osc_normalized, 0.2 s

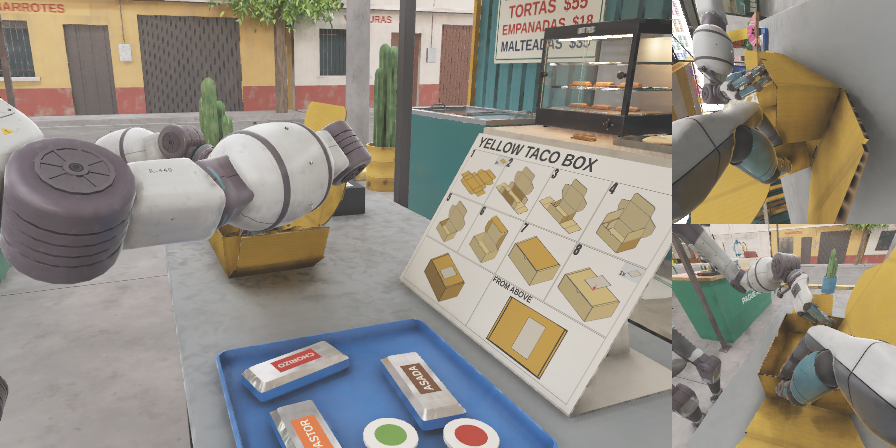R 633 -117 67, -54 2 -84, 2 100 1, 0, tips 21 49 153, 27 65 154, 5 67 155. L 717 124 62, 81 -1 -59, 1 100 0, 0, tips 20 -48 152, 28 -65 155, 7 -65 153. Base. Camera 465 -1042 374, 33 90 -28, 94 -35 0

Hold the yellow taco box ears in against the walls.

[0.043, 0.000, -0.036, 0.000, 0.000, 0.000, 1.00, 0.000, 0.000, 0.000, 0.000, 0.000, 0.000, 0.000, -0.007, -0.001, -0.030, 0.002, -0.025, -0.001, -0.088, -0.004, 1.00, 0.000, 0.000, 0.000, 0.000, 0.000, 0.000, 0.000, 0.000, 0.000, 0.000, 0.000, 0.000]
